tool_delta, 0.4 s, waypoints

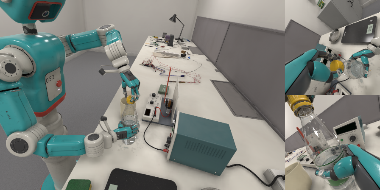R -18 399 439, 20 16 97, 98 -9 -19, 52, tips 17 0 82, 15 63 82, 5 61 83, -7 62 80, -19 69 67. L -24 275 433, 0 100 0, -77 0 64, 23, tips 10 -17 81, 16 -47 83, 4 -52 83, -6 -27 42, -14 -26 38. Camera 493, 4 52 86, 100 -8 0

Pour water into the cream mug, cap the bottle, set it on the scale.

R496500500500500501485t495546486i498473498m499482497r500493500l500500500 L500500499500500501477t503472486i498519494m500522492r500500497l500500497
